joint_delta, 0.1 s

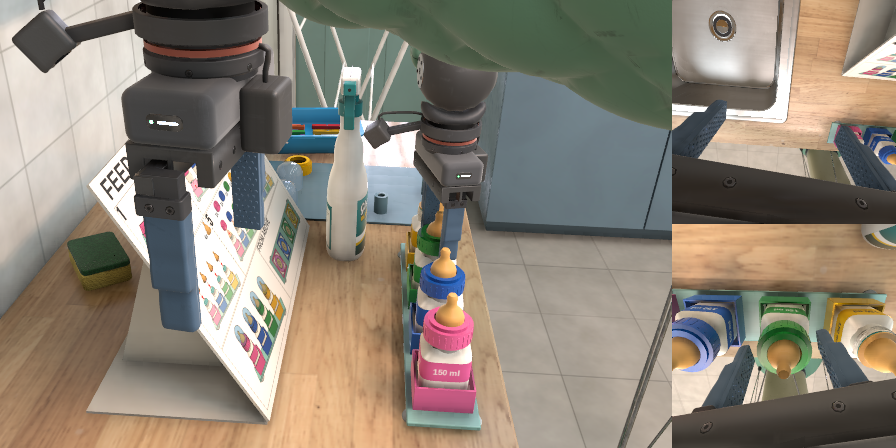R joints 79 18 -105 119 -109 80 -98, 507 116 1013, 0 0 -100, 38 -93 0, 64. L joints 69 81 -68 116 87 -92 34, 633 527 1207, 0 0 -100, 0 -100 0, 110. Torso joints 885. Base. Camera 492 874 1430, 17 -86 -48, -98 -20 2

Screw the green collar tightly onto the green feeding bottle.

R511498490500507489393476 B500500500
